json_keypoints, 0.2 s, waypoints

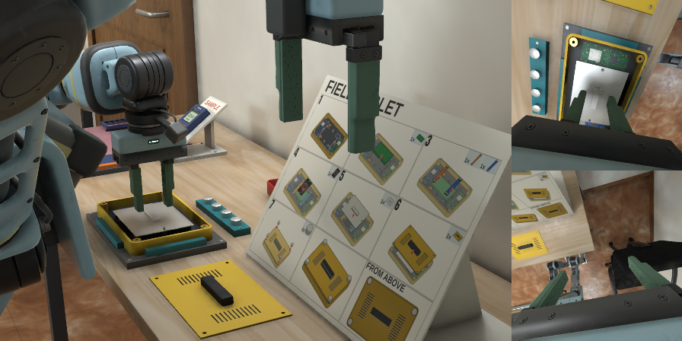R 364 -404 1102, -1 -1 -100, 0 -100 1, 110. L 407 237 822, 0 0 -100, -100 0 0, 39. Base. Camera 21 -1011 1283, 40 87 -31, 90 -43 -3
{"right": {"points": [365.1, -402.8, 1221.9, 364.3, -338.5, 1101.5, 364.1, -468.5, 1102.3]}, "left": {"points": [407.0, 236.3, 942.0, 377.6, 236.8, 822.0, 436.1, 236.8, 822.0]}, "base": [0.0, 0.0, 0.000]}

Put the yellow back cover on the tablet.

{"right": {"points": [364.6, -403.9, 1220.8, 364.9, -338.9, 1100.8, 364.7, -468.9, 1100.9]}, "left": {"points": [409.3, 146.5, 952.0, 379.0, 147.2, 832.1, 438.9, 147.5, 831.9]}, "base": [0.0, -0.2, 0.000]}
